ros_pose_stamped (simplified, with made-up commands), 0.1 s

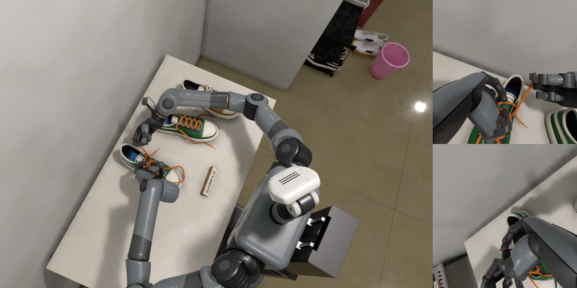R 603 -16 187, -24 96 -14, 53 1 -85, 0, tips 17 40 107, 24 49 108, 6 45 63, -14 43 56. L 539 7 141, 27 -70 -66, -78 -57 28, 4, tips 17 -32 108, 25 -61 109, 6 -44 75, -13 -40 66. Base. Camera 238 274 1452, 8 -35 -93, -86 -50 11
right_pose: {position: {x: 0.6032, y: -0.0159, z: 0.1865}, orientation: {x: -0.695, y: -0.290, z: -0.100, w: 0.650}}
right_gripper: {position: 0.0000}
right_thumb: {thumb_x: 0.0173, thumb_y: 0.0398, thumb_z: 0.1072}
right_index: {index_x: 0.0241, index_y: 0.0493, index_z: 0.1084}
right_middle: {middle_x: 0.0056, middle_y: 0.0452, middle_z: 0.0631}
right_ring: {ring_x: -0.0135, ring_y: 0.0427, ring_z: 0.0563}
left_pose: {position: {x: 0.5389, y: 0.0066, z: 0.1406}, orientation: {x: 0.836, y: -0.363, z: 0.288, w: 0.293}}
left_gripper: {position: 0.0044}
left_thumb: {thumb_x: 0.0166, thumb_y: -0.0317, thumb_z: 0.1078}
left_index: {index_x: 0.0253, index_y: -0.0615, index_z: 0.1089}
left_middle: {middle_x: 0.0056, middle_y: -0.0439, middle_z: 0.0747}
left_ring: {ring_x: -0.0131, ring_y: -0.0400, ring_z: 0.0664}
base: {forward: 0.0000, left: 0.0000, turn_left: 0.000}

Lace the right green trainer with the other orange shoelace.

right_pose: {position: {x: 0.6032, y: -0.0158, z: 0.1866}, orientation: {x: -0.695, y: -0.290, z: -0.100, w: 0.650}}
right_thumb: {thumb_x: 0.0183, thumb_y: 0.0450, thumb_z: 0.1050}
right_index: {index_x: 0.0242, index_y: 0.0452, index_z: 0.1061}
right_middle: {middle_x: 0.0056, middle_y: 0.0450, middle_z: 0.0637}
right_ring: {ring_x: -0.0134, ring_y: 0.0422, ring_z: 0.0566}
left_pose: {position: {x: 0.5466, y: 0.0047, z: 0.1461}, orientation: {x: 0.842, y: -0.258, z: 0.320, w: 0.349}}
left_gripper: {position: 0.0039}
left_thumb: {thumb_x: 0.0176, thumb_y: -0.0327, thumb_z: 0.1078}
left_index: {index_x: 0.0253, index_y: -0.0605, index_z: 0.1089}
left_middle: {middle_x: 0.0056, middle_y: -0.0439, middle_z: 0.0751}
left_ring: {ring_x: -0.0133, ring_y: -0.0402, ring_z: 0.0662}
